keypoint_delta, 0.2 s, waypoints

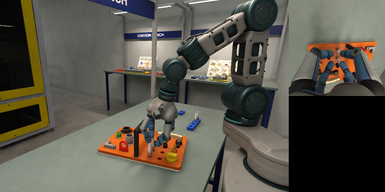R 43 315 574, -20 98 7, -43 -15 89, 32, tips 0 -25 157, 26 0 158, 0 25 157, -26 0 158. Base. Camera 413, 0 26 97, 100 -1 0

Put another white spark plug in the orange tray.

R530480550502501496498499504t500500500i500500500m500501500r500500499
